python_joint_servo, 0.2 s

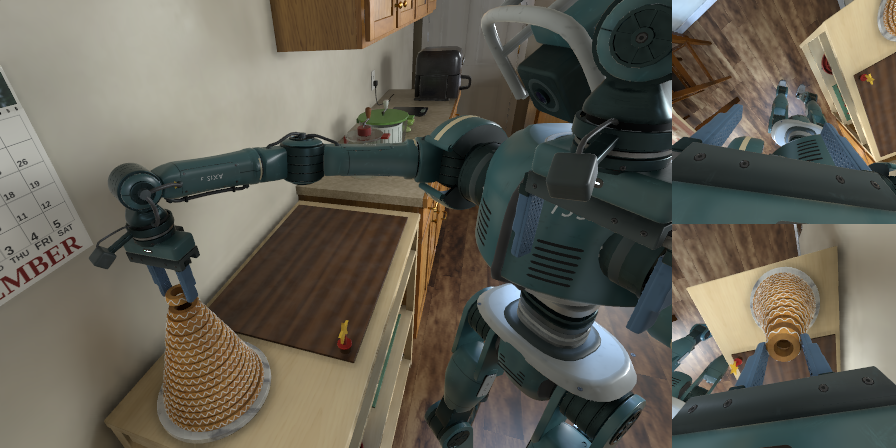R joints 96 26 -83 43 -93 100 -27, 623 -275 285, -1 0 -100, 70 -71 -1, 46. L joints 152 45 -99 120 -35 99 -104, 245 154 470, 0 0 -100, 0 -100 0, 110. Torso joints 496. Base. Camera 552 310 715, -33 -78 -53, -90 43 -7
right.servo_j([1.669, 0.451, -1.454, 0.757, -1.620, 1.750, -0.475])
right.gripper.move(0.046)
left.servo_j([2.651, 0.793, -1.729, 2.099, -0.610, 1.730, -1.814])
left.gripper.move(0.110)
torso.move(0.496)
base.move(0.000, 0.000, 0.000)

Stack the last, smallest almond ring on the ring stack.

right.servo_j([1.663, 0.452, -1.455, 0.761, -1.621, 1.744, -0.463])
right.gripper.move(0.042)
left.servo_j([2.651, 0.795, -1.729, 2.099, -0.610, 1.730, -1.815])
